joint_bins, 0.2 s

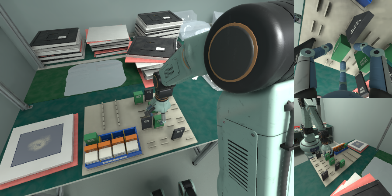R joints -3 17 115 1 37 2, 409 28 846, 0 2 -100, 100 1 0, 62, tips 0 -39 147, 34 20 147, -34 20 146. Torso joints 191. Base. Camera 52 190 1437, 63 -17 -75, -26 -96 0

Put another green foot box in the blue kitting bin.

128 131 129 128 124 128 112 128 128 128 128 128 128 128 128 128 128 128 128 128
